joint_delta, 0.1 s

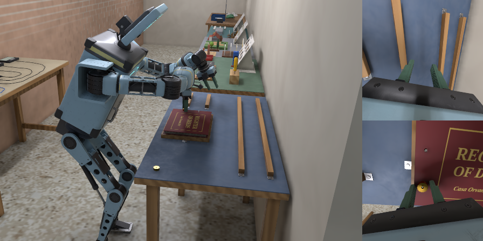R joints 112 -11 -90 78 84 -90 -109, 422 142 56, 1 -1 -100, 31 -95 2, 36. L joints 74 50 -30 110 49 -103 -70, 563 360 128, 45 10 -89, 88 -24 42, 44. Torso joints 406. Base. Camera 639 -1756 778, -11 92 -39, 99 14 4

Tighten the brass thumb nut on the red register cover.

R500501500502499501401500
